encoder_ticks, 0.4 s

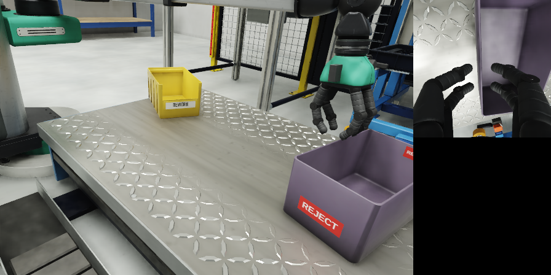R joints 78 291 291 -3 -83 22, 264 -1070 159, -2 -12 -99, -18 -98 13, 29, tips 18 -23 146, 18 23 147, -18 22 146, -18 -23 146. Torso joints 323. Camera -327 -1250 393, 65 62 -45, 71 -70 6
2936,291,291,2017,1100,2302,29,18,-23,146,18,23,147,-18,22,146,-18,-23,146,323

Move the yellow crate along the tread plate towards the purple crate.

2936,289,289,2018,1099,2297,32,18,-25,146,18,25,146,-18,25,146,-18,-25,146,329
